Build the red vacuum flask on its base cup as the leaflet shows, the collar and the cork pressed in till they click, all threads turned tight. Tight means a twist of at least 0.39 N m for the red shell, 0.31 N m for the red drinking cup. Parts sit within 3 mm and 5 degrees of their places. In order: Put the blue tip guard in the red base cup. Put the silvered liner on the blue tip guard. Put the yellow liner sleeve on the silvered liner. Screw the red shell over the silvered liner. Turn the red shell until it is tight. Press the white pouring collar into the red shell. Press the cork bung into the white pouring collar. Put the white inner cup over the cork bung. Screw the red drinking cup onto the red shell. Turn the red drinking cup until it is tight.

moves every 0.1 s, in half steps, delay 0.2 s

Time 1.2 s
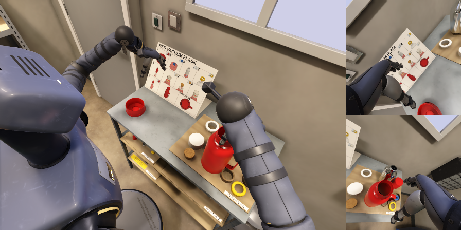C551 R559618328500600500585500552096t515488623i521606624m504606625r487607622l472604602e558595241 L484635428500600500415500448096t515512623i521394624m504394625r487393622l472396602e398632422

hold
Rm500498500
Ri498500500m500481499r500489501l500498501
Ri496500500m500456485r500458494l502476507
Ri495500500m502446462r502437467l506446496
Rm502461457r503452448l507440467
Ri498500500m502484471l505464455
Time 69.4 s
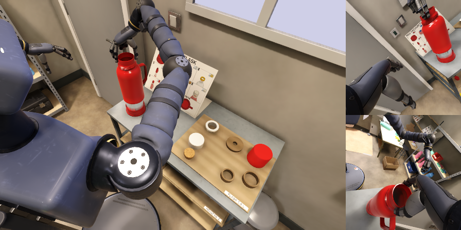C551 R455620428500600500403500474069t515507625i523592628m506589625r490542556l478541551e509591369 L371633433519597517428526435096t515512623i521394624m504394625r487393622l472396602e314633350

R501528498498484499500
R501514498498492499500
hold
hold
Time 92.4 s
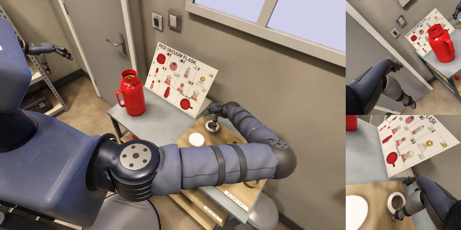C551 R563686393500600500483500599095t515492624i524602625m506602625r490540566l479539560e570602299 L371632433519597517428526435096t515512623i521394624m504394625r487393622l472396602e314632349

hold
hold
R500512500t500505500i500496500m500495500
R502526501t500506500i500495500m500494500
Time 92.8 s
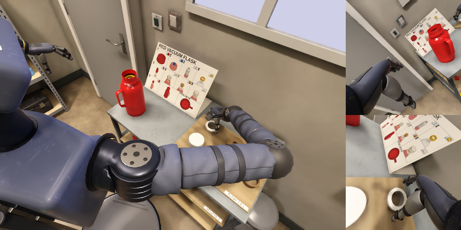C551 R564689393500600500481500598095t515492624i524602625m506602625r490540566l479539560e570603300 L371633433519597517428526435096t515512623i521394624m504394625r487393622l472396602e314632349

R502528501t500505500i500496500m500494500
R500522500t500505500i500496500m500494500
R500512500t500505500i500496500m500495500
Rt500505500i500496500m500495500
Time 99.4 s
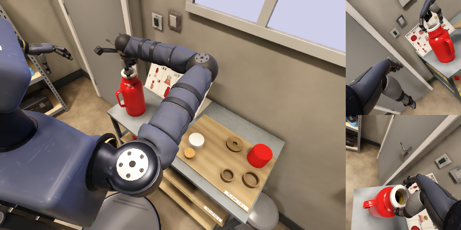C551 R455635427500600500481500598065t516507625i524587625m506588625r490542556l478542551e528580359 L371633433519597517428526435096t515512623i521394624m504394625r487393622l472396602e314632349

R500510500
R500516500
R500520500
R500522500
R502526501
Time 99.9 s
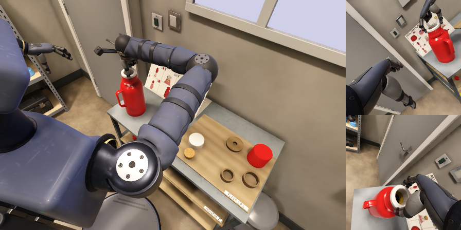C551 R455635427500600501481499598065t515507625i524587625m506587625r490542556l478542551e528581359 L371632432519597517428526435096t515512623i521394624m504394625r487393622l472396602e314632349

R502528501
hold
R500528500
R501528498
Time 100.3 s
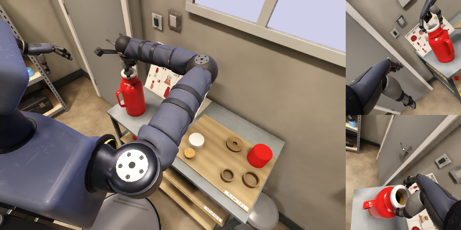C551 R455636427499600501481499598065t515507624i523587625m506587625r490542556l478542551e528581360 L371632432519597518428526435096t515512623i521394624m504394625r487393622l472396602e314632349

hold
hold
R500514500t502528497i499487500m500486499r500501500
R500502500t500510500i500496500m500495500
R500502500t500499500i500501500m500501500r500499500
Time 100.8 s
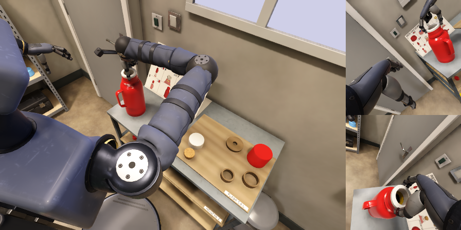C551 R455636427499600501482499598065t515507624i523587625m506587625r490542556l478542551e528581360 L371632432519597518428526435096t515512623i521394624m504394625r487393622l472396602e314632349

R500502500t500498500i500502500m500502500r500499500
Rt500498500i500503500m500503500
R500496500t500497500i500504500m500504500
R500476500t500490500i500509500m500509500r500499502l500498504
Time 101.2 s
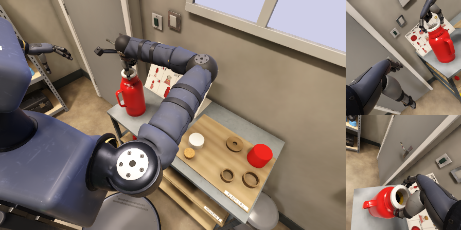C551 R455636427500600500481500598071t515504624i524590625m506590625r490541556l478542551e528581360 L371633433519597517428526435096t515512623i521394624m504394625r487393622l472396602e314632349

R504456495t500492500i500506500m500506500r500499506l500499503
R526456472500494500500t500496500i500503500l501498505
R551468448500490500500l501499503e561482456
R570486433500488500500t500501500r500500502e577490440
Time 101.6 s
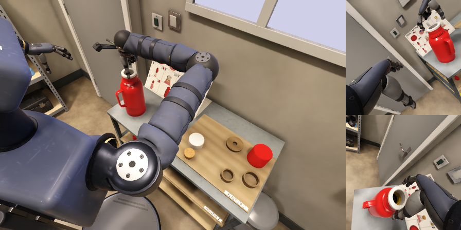C551 R455630426500600500481500598087t515495625i524597625m506597625r490540560l478541554e528579359 L371633433519597517428526435096t515512623i521394624m504394625r487393622l472396602e314632349

R575500426500486500500r500500502l500500502
R574514425500486500500r500500502
R571524428498486499500r500500502l500500502
R569534432498486499500r500500502
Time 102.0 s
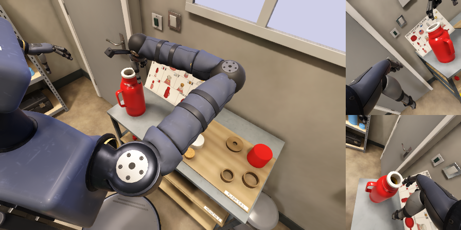C551 R470628412500600501472499596086t515496625i524597626m506597625r490540563l478539557e544577347 L371632433519597517428526435096t515512623i521394624m504394625r487393622l472396602e314632349

R566542432497486500500r500500502l501500501
R566550432497486500500l501500501e552528414
R565554436500486500500
R562556437500488500500
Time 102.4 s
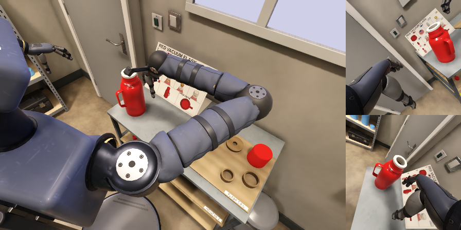C551 R485636397500600500462500592086t515496625i524597626m506597625r490540566l479539559e559584330 L371633433519597517428526435096t515512623i521394624m504394625r487393622l472396602e314632349

R562558437498488499500
R561558438500486500500
R561558438499486502500
R562558437497488500500
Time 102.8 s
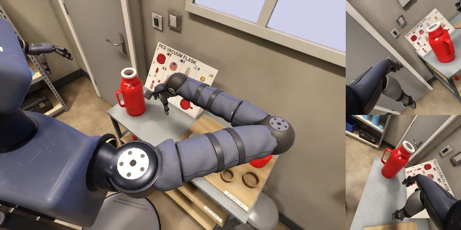C551 R498648383500600500453500588086t515496625i524597626m506597625r490540566l479539559e568591310 L371633433519597517428526435096t515512623i521394624m504394625r487393622l472396602e314632349

R562558437498488499500
R561556438500486500500
R561556438500486500500
R561558438500488500500
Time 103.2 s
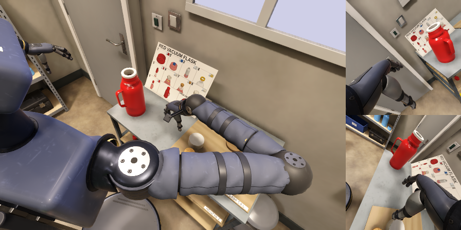C551 R513662368500600500444500583086t515496625i524597626m506597625r490540566l479539559e571597284 L371633433519597517428526435096t515512623i521394624m504394625r487393622l472396602e314632349

R561560438500488500500
R555560446500488500500
R545562456500488500500
R530562470498492499500
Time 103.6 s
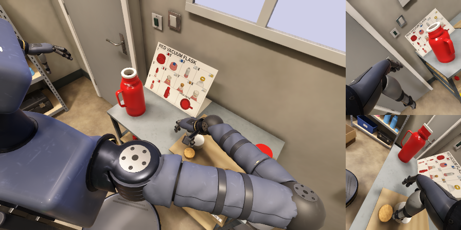C551 R525673357500600500437500578086t515496625i524597626m506597625r490540566l479539559e569597271 L371633433519597517428526435096t515512623i521394624m504394625r487393622l472396602e314632349

R518558483
R508548493
R502534497
R500518497
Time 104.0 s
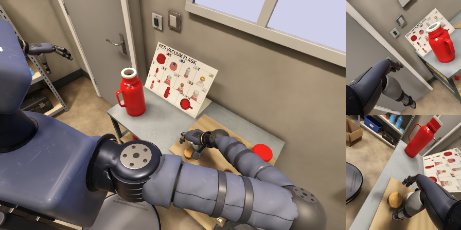C551 R531686351500600500434500575086t515496625i524597626m506597625r490540566l479539559e569597269 L371633433519597517428526435096t515512623i521394624m504394625r487393622l472396602e314632349

R500506500
hold
hold
R500512500t500504500i500496500m500495501
R500522500m500494501
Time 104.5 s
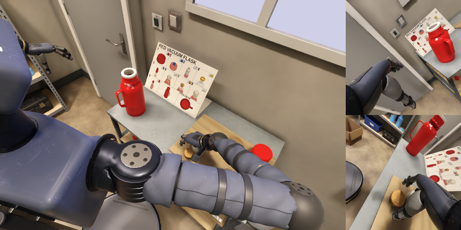C551 R531689351500600500434500575086t515496625i524597626m506597625r490540566l479539559e569598271 L371633433519597517428526435096t515512623i521394624m504394625r487393622l472396602e314632349

R500524500t500504500i500496500m500495500
R500520500t500504500i500496500m500495500
R500512500t500504500i500496500m500495500
Rt500504500i500496500m500495500
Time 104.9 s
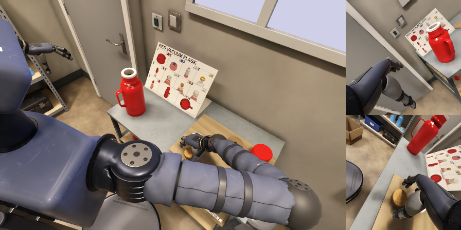C551 R531693351500600499434500575076t515501625i524592626m506591625r490540566l479539559e570599274 L371633433519597517428526435096t515512623i521394624m504394625r487393622l472396602e314632349

Rt500504500i500496500m500495500
Rt500504500i500496500m500495500
Rt500504500i500495500m500495500
Rt500504500i500495500m500495500
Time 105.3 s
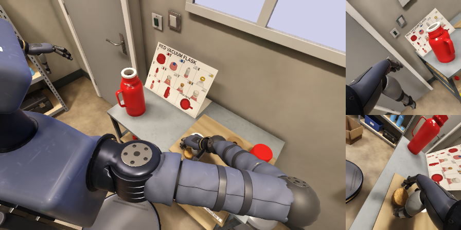C551 R531694351500600499434500575065t515506625i524587626m506585626r490540566l479539559e570599275 L371633433519597517428526435096t515512623i521394624m504394625r487393622l472396602e314632349

Rt500504500i500495500m500495500
Rt500504500i500495500m500495500
Rt500504500i500495500m500495500
Rt500504500i500495500m501495500
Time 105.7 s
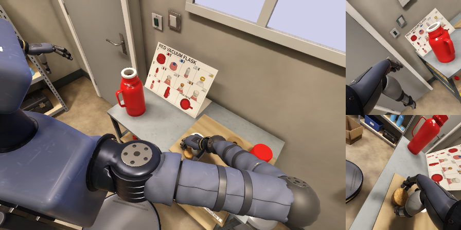C551 R531694351500600500434500575055t515510625i524582626m506579626r490540566l479539559e570599275 L371633433519597517428526435096t515512623i521394624m504394625r487393622l472396602e314632349

Rt500499500i500495500m501500500
Ri500495500
Rt500508499i500497499m500495498r500500499
Rt501524496i499492498m499488496r500500497l500500498
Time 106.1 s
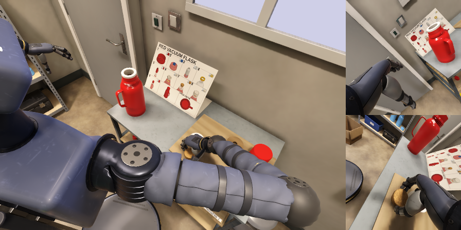C551 R531694351500600500434500575051t515510625i524575626m507576626r490540566l479539559e570599275 L371633433519597517428526435096t515512623i521394624m504394625r487393622l472396602e314632349

Rt503536492i498486497m499483495
Rt503537491i498483497m499482495r500500497l501500497
R500496500t503537490i498481496m500480494r500500497
R499478502r500500497l501501498
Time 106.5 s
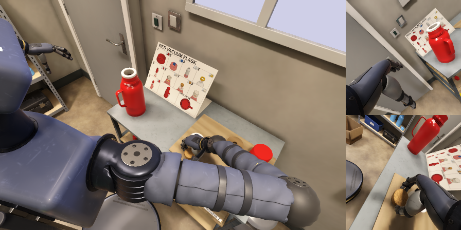C551 R531694351500600500434500575046t515514624i524575625m506575625r490540564l479539557e570599275 L371633433519597517428526435096t515512623i521394624m504394625r487393622l472396602e314632349

R492456507r500500497l500500498
R475440524r500500497l500500498
R459432542
R448430553r500501497l500501498
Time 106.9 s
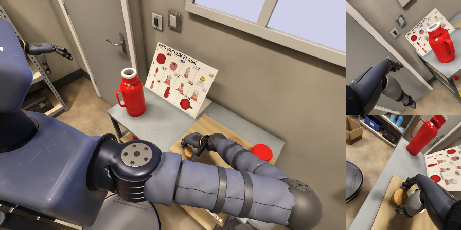C551 R530688352500600500434500575046t515513624i524574625m507575625r490540560l479540554e569598273 L371633433519597517428526435096t515512623i521394624m504394625r487393622l472396602e314632349

R444430558e508496549
R444432558500502500500e507492560
R444432558r500501499l500501499e505488566 Le498498499
R444432555e504486571
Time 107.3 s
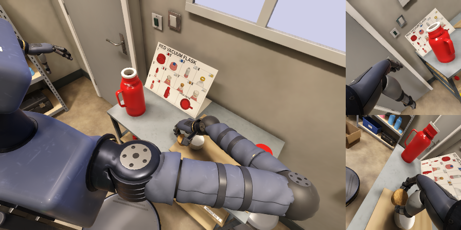C551 R518673363500600500434500575046t515514624i524574625m507575625r490541557l479541552e571597283 L371632433519597517428526435096t515512623i521394624m504394625r487393622l472396602e314632349

R444432555e499484574
R442432557502502501500r499501499e494478575
R444432558
R445432556
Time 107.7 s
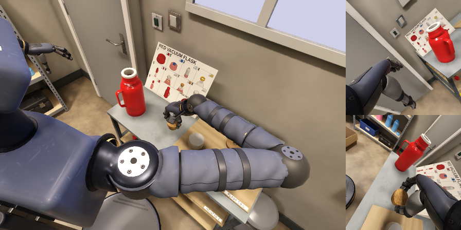C551 R508660374500600500435500576046t515514624i524574625m507575625r490542556l478542551e571595294 L371633433519597517428526435096t515512623i521394624m504394625r487393622l472396602e314632349

R442432557
R442432557500502500500
R442432557
R442432557
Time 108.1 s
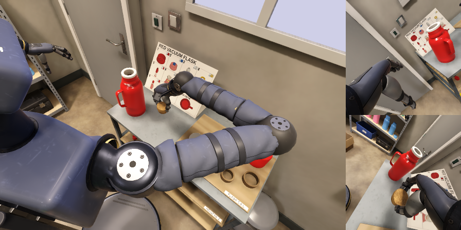C551 R496646386500600500435500576046t515514624i524574625m507575625r490542556l478542551e567589312 L371632433519597517428526435096t515512623i521394624m504394625r487393622l472396602e314632349

R442434557
R440440560e454462571
R438450563502502501500e446462572
R434460568
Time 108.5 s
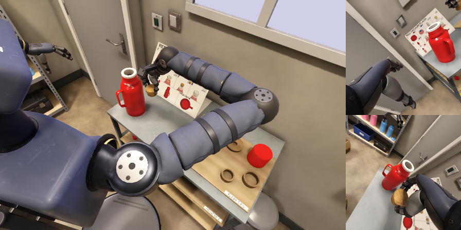C551 R483631398500600500436500577046t515514624i524574625m507575625r490542556l478542551e560582328 L371633433519597517428526435096t515512623i521394624m504394625r487393622l472396602e314632349

R430472570500502500500
R431484568
R438494563
R448502553503502500500
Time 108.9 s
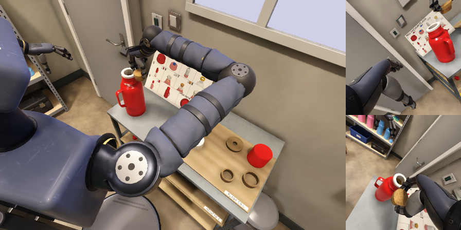C551 R469622413500600500437500577046t515514624i524574625m507575625r490542556l478542551e546575344 L371633433519597517428526435096t515512623i521394624m504394625r487393622l472396602e314632349

R458504543e451496536
R470510530
R483514520
R493510510
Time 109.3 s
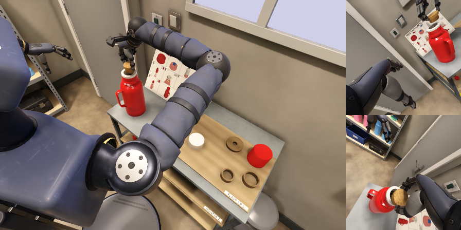C551 R457622425500600500438500578046t515514624i524574625m507575625r490542556l478542551e534575355 L371633433519597517428526435096t515512623i521394624m504394625r487393622l472396602e314632349

R500504503
hold
hold
hold
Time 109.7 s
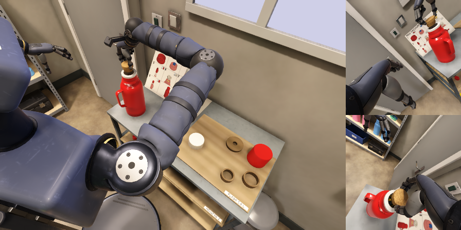C551 R454624428500600500438500578046t515514624i524574625m507575625r490542556l478542551e531576357 L371633433519597517428526435096t515512623i521394624m504394625r487393622l472396602e314632349

hold
R500508500
R501518498
R501522498
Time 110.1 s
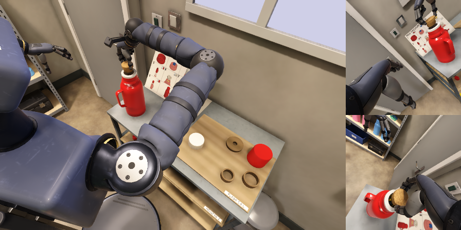C551 R454624427500600501438500578046t515514624i524574625m507575625r490542556l478542551e531576357 L371633433519597517428526435096t515512623i521394624m504394625r487393622l472396602e314632349

R501520498
R500520500
R500520500
R500516500
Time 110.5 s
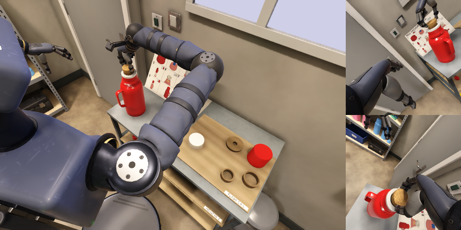C551 R454629427500600501438500578046t515514624i524574625m507575625r490542556l478542551e531578357 L371633433519597517428526435096t515512623i521394624m504394625r487393622l472396602e314632349

R501512498
hold
hold
R500502500
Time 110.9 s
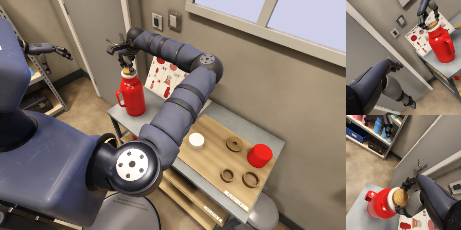C551 R454632427500600501438500578046t515514624i524574625m507575625r490542556l478542551e532580357 L371633433519597517428526435096t515512623i521394624m504394625r487393622l472396602e314632349

R500508500
R500512500
R500516500
R500520500
hold
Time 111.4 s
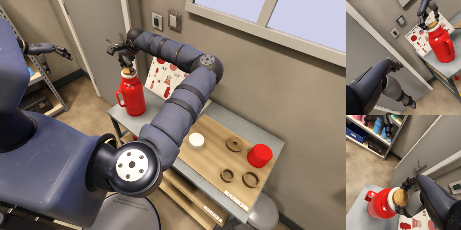C551 R454632427500600501438499578046t515513624i524574625m507574625r490542556l478542551e532580357 L371632433519597517428526435096t515512623i521394624m504394625r487393622l472396602e314632349

R502522501
R502524501
hold
R502524501
R502526501
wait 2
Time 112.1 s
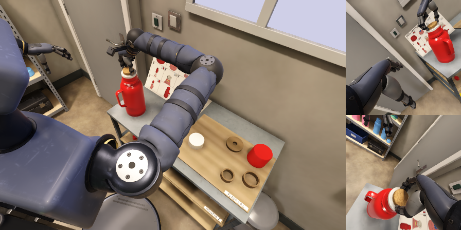C551 R454632427500600502438498578046t515513624i524573625m507574625r490542556l478542551e532581357 L371632432519597518428526435096t515512623i521394624m504394625r487393622l472396602e314632349

hold
R500512500t501520497i499491498m499490497
R500500500t499500500i500499500m500499500
R500498500t500498500i500501500m500501500
Rt500498500i500503500m501503500
